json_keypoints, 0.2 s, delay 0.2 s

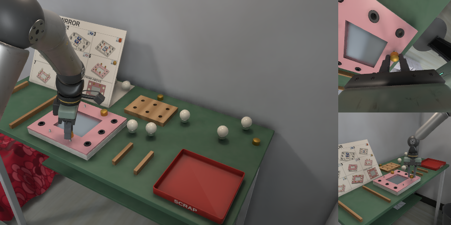R 447 95 67, -10 14 -99, -82 -58 0, 25. Base. Camera -82 -535 702, 72 37 -58, 48 -88 3
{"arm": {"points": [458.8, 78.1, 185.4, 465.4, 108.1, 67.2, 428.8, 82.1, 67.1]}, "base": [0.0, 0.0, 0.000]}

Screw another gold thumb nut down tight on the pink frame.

{"arm": {"points": [458.8, 79.1, 180.6, 460.6, 105.4, 62.3, 433.9, 86.4, 62.3]}}
